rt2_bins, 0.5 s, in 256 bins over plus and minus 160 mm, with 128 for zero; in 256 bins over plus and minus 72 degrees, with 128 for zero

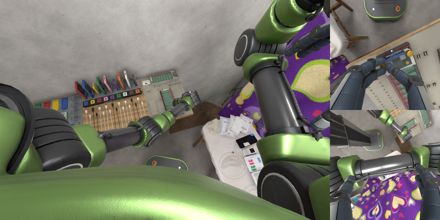R 272 -207 1622, 0 0 -100, 100 0 0, 126, tips 0 -75 146, 12 74 147, -12 74 147. L 498 -14 902, -1 0 -100, 11 99 0, 0, tips 0 8 145, 12 -9 147, -12 -4 146. Base. Head 10 66. Camera 95 9 1814, 40 7 -91, 17 -99 0

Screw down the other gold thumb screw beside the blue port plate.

0 128 128 128 128 128 128 0 128 128 128 128 128 128 128 128 128 127 129 133 129 128 156 230 128 139 131 128 117 131 128 116 130 128 128 128 128 128
